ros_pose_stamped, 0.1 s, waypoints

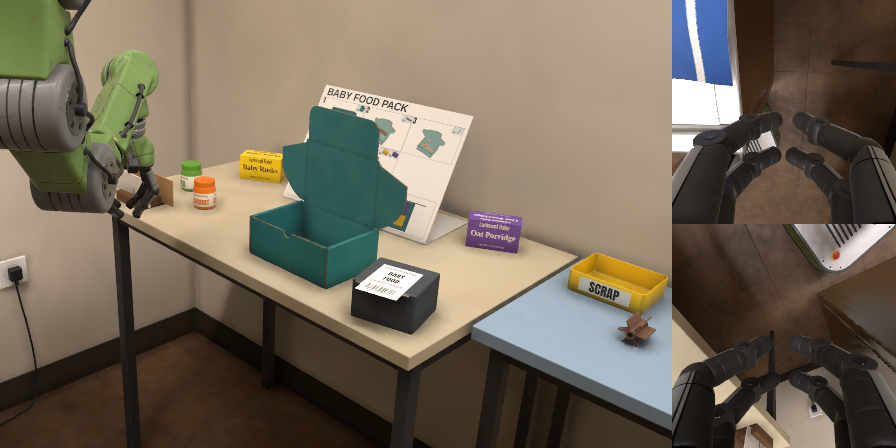R 427 -5 931, 5 15 -99, -75 66 6, 14, tips 18 -18 146, 18 12 145, -18 12 145, -18 -12 145. L 402 358 954, 0 -1 -100, 95 -31 1, 8, tips 18 15 146, 18 -9 145, -18 -10 145, -18 9 145. Base. Camera -566 -870 1427, 85 37 -37, 42 -91 5
right_pose: {position: {x: 0.4275, y: -0.0047, z: 0.9306}, orientation: {x: -0.408, y: 0.910, z: 0.059, w: 0.054}}
right_gripper: {position: 0.0144}
right_thumb: {thumb_x: 0.0184, thumb_y: -0.0184, thumb_z: 0.1459}
right_index: {index_x: 0.0184, index_y: 0.0120, index_z: 0.1454}
right_middle: {middle_x: -0.0184, middle_y: 0.0120, middle_z: 0.1454}
right_ring: {ring_x: -0.0184, ring_y: -0.0120, ring_z: 0.1454}
left_pose: {position: {x: 0.4016, y: 0.3584, z: 0.9537}, orientation: {x: 0.809, y: 0.587, z: -0.001, w: 0.004}}
left_gripper: {position: 0.0082}
left_thumb: {thumb_x: 0.0184, thumb_y: 0.0148, thumb_z: 0.1458}
left_index: {index_x: 0.0184, index_y: -0.0095, index_z: 0.1448}
left_middle: {middle_x: -0.0184, middle_y: -0.0097, middle_z: 0.1449}
left_ring: {ring_x: -0.0184, ring_y: 0.0095, ring_z: 0.1448}
base: {forward: 0.0000, left: 0.0000, turn_left: 0.000}

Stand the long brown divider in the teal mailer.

right_pose: {position: {x: 0.4286, y: -0.0047, z: 0.9301}, orientation: {x: -0.407, y: 0.910, z: 0.059, w: 0.054}}
right_gripper: {position: 0.0033}
right_thumb: {thumb_x: 0.0184, thumb_y: -0.0106, thumb_z: 0.1432}
right_index: {index_x: 0.0184, index_y: 0.0008, index_z: 0.1414}
right_middle: {middle_x: -0.0184, middle_y: 0.0008, middle_z: 0.1414}
right_ring: {ring_x: -0.0184, ring_y: -0.0019, ring_z: 0.1414}
left_pose: {position: {x: 0.4019, y: 0.3589, z: 0.9533}, orientation: {x: 0.809, y: 0.587, z: -0.001, w: 0.004}}
left_gripper: {position: 0.0107}
left_thumb: {thumb_x: 0.0184, thumb_y: 0.0185, thumb_z: 0.1468}
left_index: {index_x: 0.0184, index_y: -0.0149, index_z: 0.1468}
left_middle: {middle_x: -0.0184, middle_y: -0.0149, middle_z: 0.1468}
left_ring: {ring_x: -0.0184, ring_y: 0.0148, ring_z: 0.1468}
